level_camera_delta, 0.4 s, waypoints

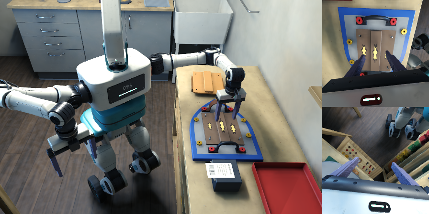R -295 825 600, 0 100 0, 79 0 61, 128. L 346 908 955, 0 100 0, -98 0 -18, 80. Base. Camera 1829, 2 66 75, 100 -2 0

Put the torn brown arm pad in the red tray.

R500500500500500500500 L500524517501520500500 B500500500
